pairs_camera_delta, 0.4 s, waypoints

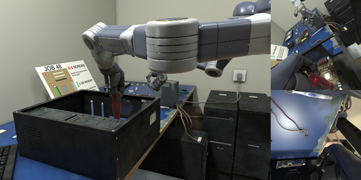R 76 -29 1126, -64 41 -65, 51 86 4, 8, tips 18 31 106, 18 63 108, 7 44 74, -10 40 66, -21 39 59. L -66 23 771, 0 97 24, -25 23 -94, 22, tips 16 -30 124, 22 -66 125, 4 -68 125, -12 -59 120, -28 -65 109. Base. Camera 411, -2 -97 -24

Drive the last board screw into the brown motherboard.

R: position x=+0 y=+1 z=+1 rotation rx=+0.0 ry=+0.0 rz=-0.1 grip=+1 thumb thumb_x=+0 thumb_y=+0 thumb_z=+0 index index_x=+1 index_y=-1 index_z=+0 middle middle_x=+0 middle_y=+0 middle_z=+0 ring ring_x=+0 ring_y=+0 ring_z=+0 little little_x=+0 little_y=+0 little_z=+0 | L: position x=+2 y=-5 z=+2 rotation rx=-0.2 ry=-36.9 rz=-9.0 grip=-15 thumb thumb_x=+4 thumb_y=-37 thumb_z=-18 index index_x=-2 index_y=+18 index_z=-6 middle middle_x=+1 middle_y=+19 middle_z=-9 ring ring_x=+0 ring_y=-1 ring_z=+1 little little_x=+0 little_y=-1 little_z=+0 | base forward=+0 left=+0 turn_left=+0.1
